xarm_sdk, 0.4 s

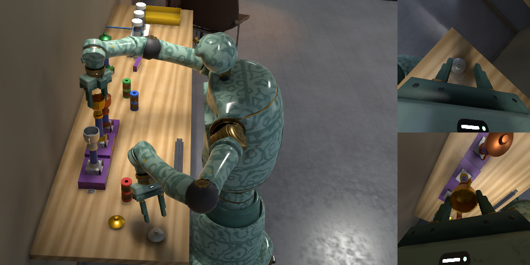R 578 4 263, 0 1 -100, -65 -76 -1, 55. L 329 412 115, -25 44 -86, 87 50 1, 50. Base. Camera 289 1364 1259, -6 -77 -63, -100 0 9
right.set_servo_cartesian([577.9, 3.8, 263.4, -179.4, 0.5, -40.4])
right.set_gripper_position(428)
left.set_servo_cartesian([328.8, 411.9, 114.8, 179.6, -30.6, 120.0])
left.set_gripper_position(383)
base.move(0.0, 0.0, 0.0)

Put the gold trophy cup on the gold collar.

right.set_servo_cartesian([577.7, 3.2, 261.9, -180.2, 0.3, -92.0])
right.set_gripper_position(353)
left.set_servo_cartesian([329.1, 411.8, 114.7, 179.6, -30.7, 120.0])
base.move(-0.1, 0.0, 0.0)
